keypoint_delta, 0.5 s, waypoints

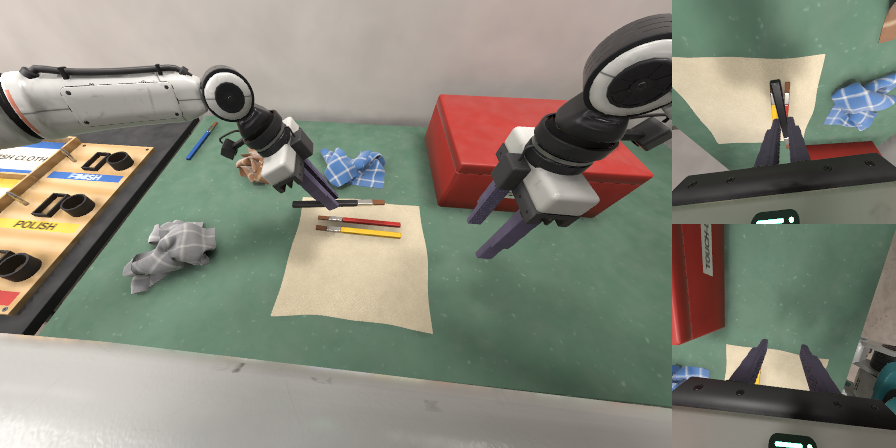R 253 343 223, 0 100 1, -11 0 -99, 60. L -11 376 333, 53 85 1, -3 1 100, 14. Base. Head 6 54. Camera 1266, 0 81 58, 100 0 0

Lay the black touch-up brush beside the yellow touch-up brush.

R500500500500499500500499501 L538517486503499476496499489 B500500500
